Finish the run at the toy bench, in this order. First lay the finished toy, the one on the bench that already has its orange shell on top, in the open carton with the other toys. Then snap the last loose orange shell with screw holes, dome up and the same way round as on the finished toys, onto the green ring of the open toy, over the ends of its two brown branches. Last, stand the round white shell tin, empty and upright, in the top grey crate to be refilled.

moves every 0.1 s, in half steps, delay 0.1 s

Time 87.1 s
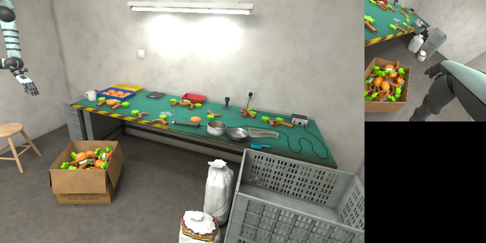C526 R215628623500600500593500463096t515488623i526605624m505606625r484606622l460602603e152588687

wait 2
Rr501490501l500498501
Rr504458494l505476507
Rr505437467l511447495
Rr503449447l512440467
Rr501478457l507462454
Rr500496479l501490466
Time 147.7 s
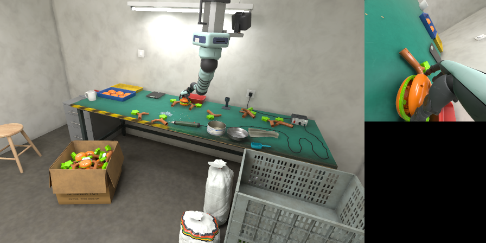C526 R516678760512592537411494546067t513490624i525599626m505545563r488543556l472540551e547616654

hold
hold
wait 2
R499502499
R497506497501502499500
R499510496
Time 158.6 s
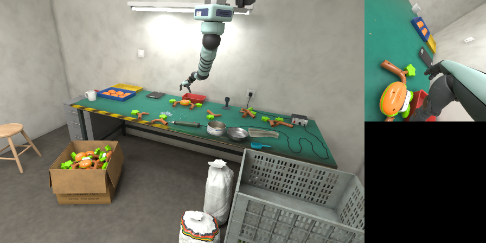C526 R521653756515593533416494554092t515492624i526602625m505596625r489540566l473538559e548584651

R574524477487532507500t500511500i499490500m500489500
R569522474487532507500t500510500i499490500m500489500
R569520471489532505500t500510500i499490500m500489500
R566520468489532505500t500511500i499490500m500489500
R565520466487532507500t500512500i499489500m500490500
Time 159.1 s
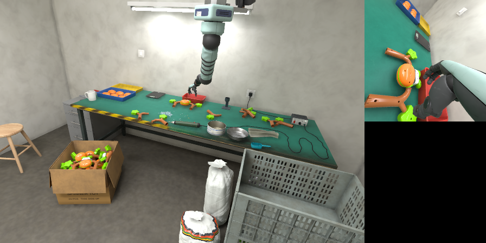C526 R541659748517597517436498577058t515509624i524585626m505578625r489540566l473538559e553591642

R562516466490532507500t500511500i499489500m500495500
R560514462490532507500t500506500i499493500m500499500
R558514459490532507500i500498500m500497500
R556512460490532507500t500499500i500498500m500498500
R553512458490532507500t500502500i500496500
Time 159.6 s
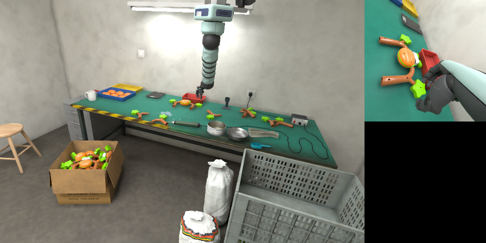C526 R556663738513599504460502592040t515518624i523575626m505572625r489540566l473538559e556596634

R552510456491532508500t500501500i500498500m500499500
R549508456491532508500t500507499i500497499m500497499r500500499l500500499
R547508453491532508500t500502500i500499500m500501500r500500501l500499500
R544508453493534507500t500501500i500498500m500501500
R542506452493532507500i500501500r500500501l500500501
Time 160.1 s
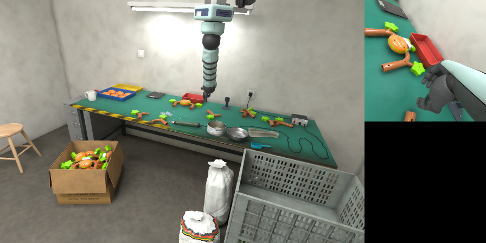C526 R569665725504600493490507599034t515522624i523571625m505570625r489540566l473537559e558602624

R529502467494522506500t500501500i500501500
R513500488t500501500i500501500
R500500500500502500500
hold
hold
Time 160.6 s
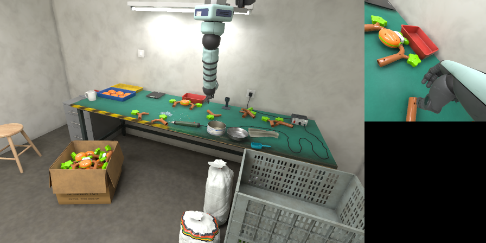C526 R574666719500599490503510599034t515522624i523572625m505571625r489540566l473538560e558604618

B497497497
B491490491
B482482482
B474474474
B467467468
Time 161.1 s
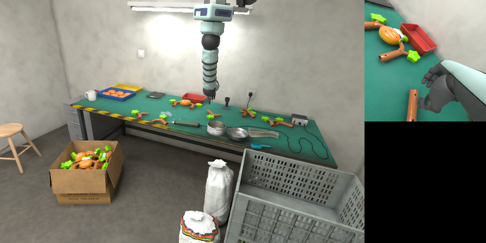C526 R577666709499599490508510599034t515522624i523572625m505571625r489540566l473538560e556604608

B462461463
B457458458
B455456456
B454455456
B456456457
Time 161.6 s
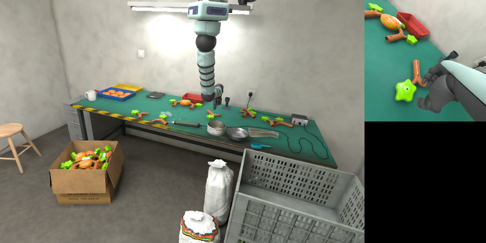C526 R586666671498599490523510597034t515522624i523572625m505571625r489540566l473538560e549604575

B459460459
B463464464
B469470470
B477477477
B485485485
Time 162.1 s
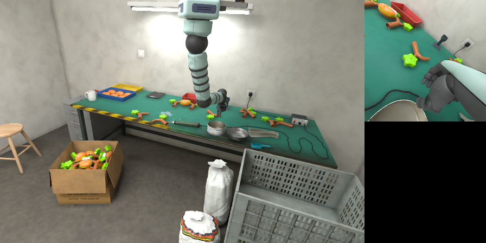C526 R588666642496599490535510593034t515522624i523572625m505571625r489540566l473538560e541604553

B494493493
hold
hold
hold
hold
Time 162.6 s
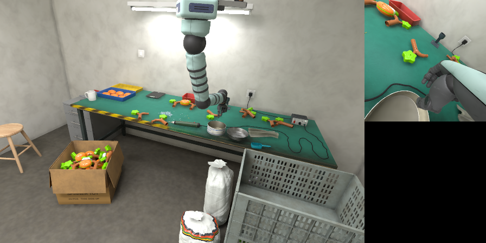C526 R588666638496599491537510592034t515522624i523572625m505571625r489540566l473538560e538604548

hold
R503534499t500502500i500497500m500498500
R505566498t500504500i500495500m500495500
R504576497t500504500
R503568499t500504500i500496500m500496500
R500558500i500498500m500499500r500500499l500500499
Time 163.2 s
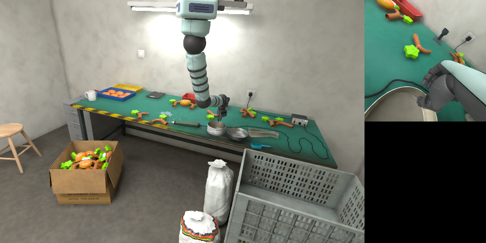C526 R589679637496599490537511592026t515526624i522567625m505567625r489540566l473538560e540603551

R498546499t499500500m500499500
R500524500t499500500
R500506500t500504499i500497499m500497499
Rt501509498i500495499m500496499r500500497l500500498
Rt500500501i500501500m500501500r500500501l500500501
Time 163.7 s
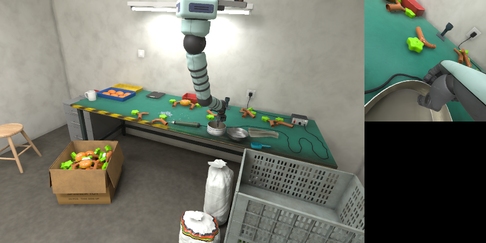C526 R589687637496599490537510592020t515529624i522564625m505564625r489540565l473538559e541601553

Rt500498501i500501501m500500501l500500501
Rt500500501i500498501m500497501
Rt500505500
Ri499494500m500495500
Rt500505500i499494500m500495500
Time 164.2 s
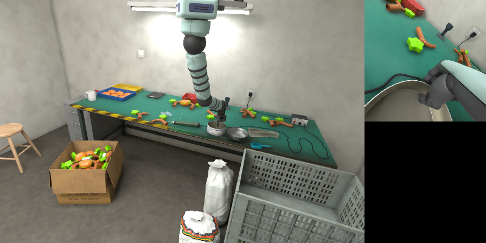C526 R589687637496599490537510592015t515532624i522562626m505561625r489540566l473538559e541602552

Rt500504500i499494500m500495500
Rt500504500i499494500m500495500
Rt500505500i499494500m500495500
Rt500503499i500497499m500499499
Rt502515494i499492496m500494496r500500498l500500499
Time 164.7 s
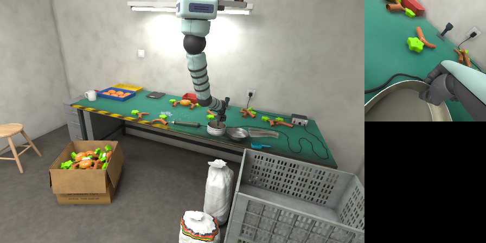C526 R589687637496599490537510592001t515538625i521554627m505553626r489540566l473538559e541602552

Rt503527487i499486492m500489493r500500497l500500497
Rt504533482i499483490m500487492
Rt504531484r500500497
Ri498481491m500487493r500500497l500500498
Rl500500498
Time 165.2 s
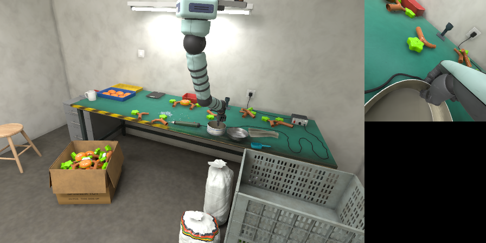C526 R589687637496599490537510592000t515541623i521553625m505552623r489540563l473538557e541602552

R502500501r500500497l500500498
R501500503l500501498
hold
Rr500501497l500501498
hold
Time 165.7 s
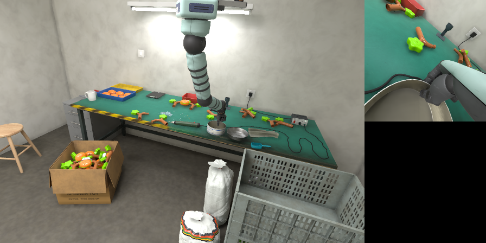C526 R589687638496599491537510592000t515541623i521553625m505552624r489540559l473538554e542601553

hold
R500480504499500502500r500501499l500501499
R500460509500500504500
R500442513500498504500
R499430511497498505500
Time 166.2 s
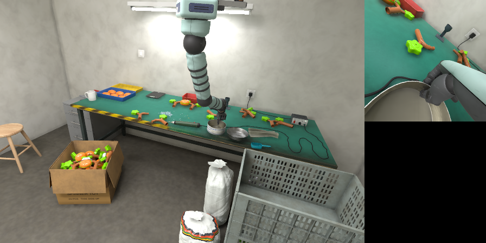C526 R589681639495599491536511593000t515540623i521553625m505552624r488542556l472540552e541602552

R502414505
R510404494496502503500
R529410474494508499500
R551424456493514496500
R568452440494520499500
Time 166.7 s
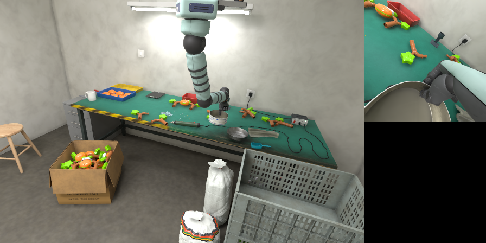C526 R593658636494599488540513591000t515540623i521553625m505552624r488542556l472540552e542603549

R579476432497524501500
R583490428498524499500
R580498424498526499500
R576500419500526500500
R575500417500526500500
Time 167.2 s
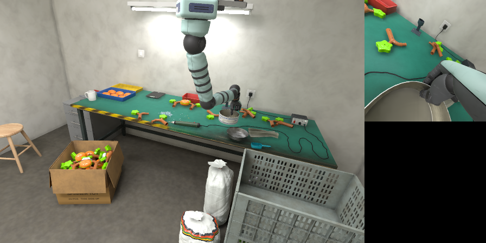C526 R614653617491599488559515579000t515540623i521553625m505552624r488542556l472540552e547603542

R570500414498526499500
R565498414498526499500
R561498410498526499500
R558500406498526499500
R553500403499526502500
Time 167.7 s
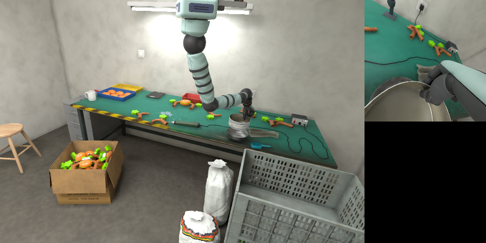C526 R631653595489599490576514564000t515540623i521553625m505552624r488542556l472540552e549604537

R550498400499526502500
R546498398498526499500
R538500398498526499500
R532500395498524499500
R531498393498526499500
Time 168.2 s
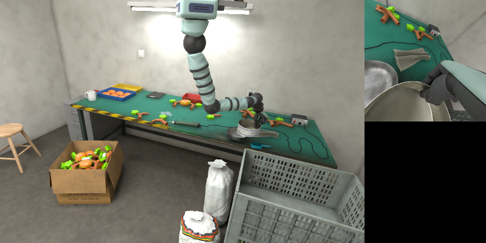C526 R644653565487599494590515541000t515540623i521553625m505552624r488542556l472540552e551604528

R525498392500526500500
R521498392500526500500
R517498390498526499500
R510498391497526501500
R504498390499526502500
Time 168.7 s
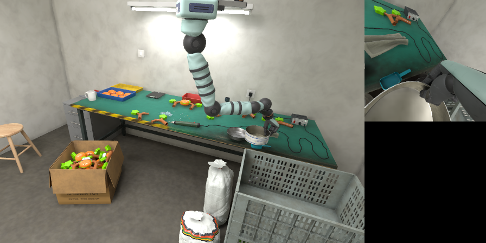C526 R650653535486599497597514518000t515540623i521553625m505552624r488542556l472540552e550605520

R499498390500526500500
R495500390500526500500
R489500392499526502500
R486498390497526501500
R479498391497526501500
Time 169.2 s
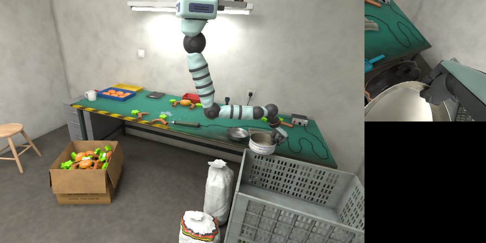C526 R649653505485599501599515493000t515540623i521553625m505552624r488542556l472540552e548605514

R473498393500526500500
R470498394500528500500
R465498395499528502500
R460498397499526502500
R457498403498524499500
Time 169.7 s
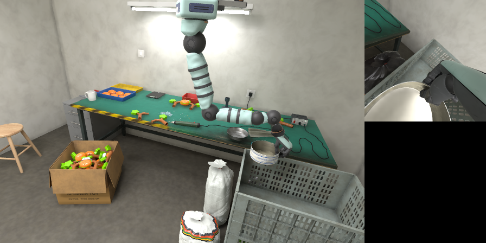C526 R641652475486599505593515468000t515540623i521553625m505552624r488542556l472540552e545606508

R455500411500524500500
R458500423500522500500
R465498436499518502500
R479500467499510502500
R494498490
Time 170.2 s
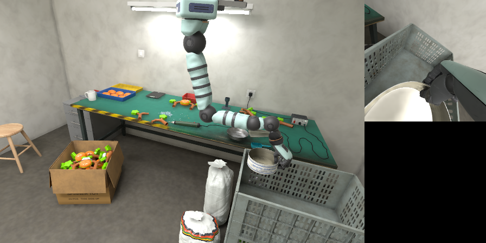C526 R630652455487599507586515451000t515540623i521553625m505552624r488542556l472540552e542606505

hold
hold
R500500500 B501500500
B508496500
B520489500
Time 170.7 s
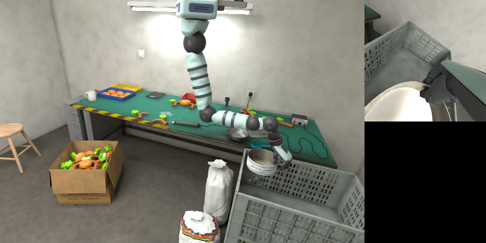C526 R630652454487599507585515450000t515540623i521553625m505552624r488542556l472540552e543606504

B533481499
B543476499
B548473499
Rt505530484m500486492r500501500l500501499 B547474500
B541477500
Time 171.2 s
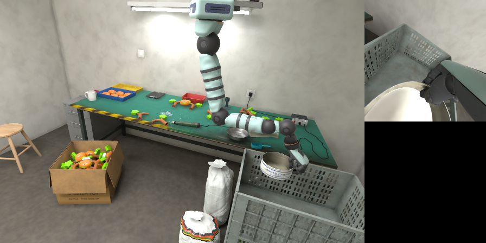C526 R652652445487599507585515450000t515540623i521553625m505552624r488542556l472540551e567606495

B531483499
B517490499
hold
hold
hold
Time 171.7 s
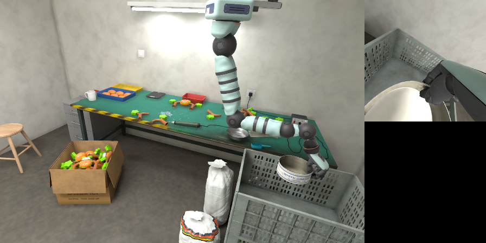C526 R664652440487599507585515449000t515540623i521553625m505551624r488543556l472541551e576606491

hold
hold
hold
R505538498
R509578495
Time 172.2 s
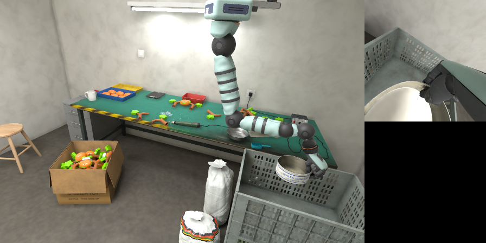C526 R664653440487599507585514449000t515540623i521553625m505551624r488543556l472541551e576606491

R506594496
R504594496
R504594497501500498500
R503590499
R500582500500500500500
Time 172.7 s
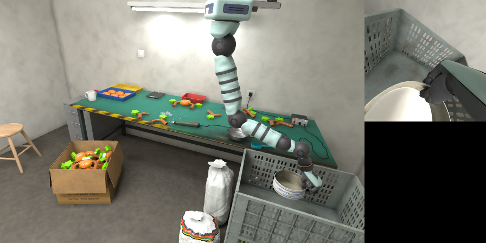C526 R666679439487599508585515450000t515540623i521553625m505551624r488543556l472541551e579605490

R496574503
R495564502
R494552504
R496528503
hold
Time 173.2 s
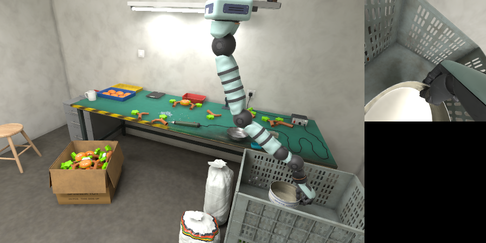C526 R664697440487599508585515450000t515540624i521553625m505551624r488543556l472541551e584602486

hold
hold
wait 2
R501500498
hold
hold
